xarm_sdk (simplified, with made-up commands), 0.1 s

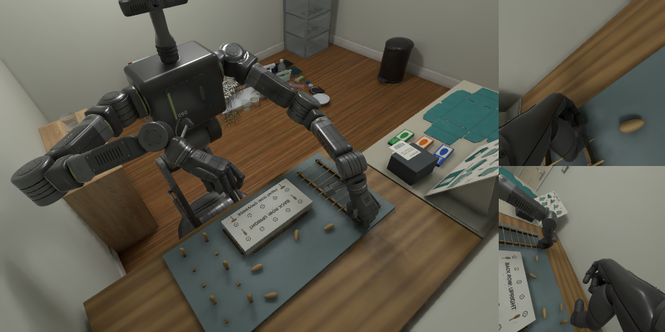R 490 -120 297, 33 5 -94, 74 61 29, 19, tips 16 23 106, 17 70 107, 6 44 74, -10 40 66, -21 39 59. L 667 219 23, -17 0 -98, -98 0 17, 0, tips 18 -39 107, 19 -52 108, 6 -43 74, -10 -40 66, -21 -39 60. Base. Camera 929 -308 878, -59 35 -72, 60 80 -10
right.set_servo_cartesian([490.1, -119.7, 297.3, 162.9, 9.3, 126.7])
right.set_gripper_position(166)
right.move_thumb(16.5, 23.1, 106.1)
right.move_index(17.0, 70.1, 107.4)
right.move_middle(6.2, 43.6, 74.4)
right.move_ring(-10.1, 40.1, 65.7)
right.move_little(-21.2, 39.4, 59.3)
left.set_servo_cartesian([667.2, 218.7, 22.6, 169.9, 0.0, -90.1])
left.set_gripper_position(0)
left.move_thumb(17.6, -39.4, 106.7)
left.move_index(18.9, -52.4, 108.3)
left.move_middle(6.4, -43.1, 73.9)
left.move_ring(-9.8, -40.1, 66.0)
left.move_little(-21.4, -39.1, 59.7)
base.move(0.0, 0.0, 0.0)

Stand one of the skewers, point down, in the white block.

right.set_servo_cartesian([489.8, -120.2, 297.2, 162.9, 9.3, 126.7])
right.set_gripper_position(173)
right.move_thumb(16.5, 22.6, 105.9)
right.move_index(16.2, 70.2, 107.4)
right.move_middle(6.2, 43.6, 74.3)
right.move_ring(-10.1, 40.1, 65.5)
right.move_little(-20.9, 39.5, 59.3)
left.set_servo_cartesian([666.1, 219.0, 24.4, 169.9, 0.0, -90.1])
left.move_thumb(17.6, -40.4, 105.7)
left.move_index(18.9, -49.4, 107.3)
left.move_middle(6.3, -43.2, 74.1)
left.move_ring(-9.8, -40.1, 66.1)
left.move_little(-21.1, -39.1, 59.7)
